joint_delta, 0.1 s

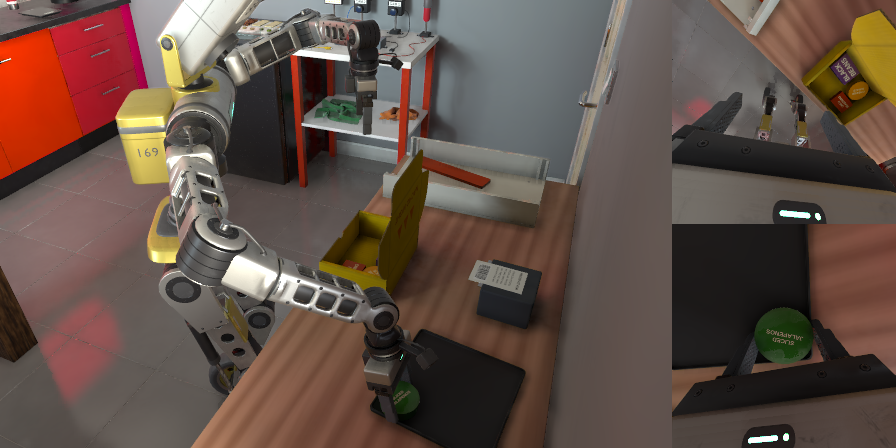R joints 89 81 -120 86 -99 48 -138, 403 -540 23, 20 -13 -97, -52 -86 1, 72. L joints 106 29 -87 97 -75 99 -110, 424 88 300, 0 0 -100, 0 -100 0, 110. Torso joints 451. Base. Camera 243 -1144 841, 7 82 -57, 99 -10 -2

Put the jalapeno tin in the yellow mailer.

R500500500500500500501499 B500500500
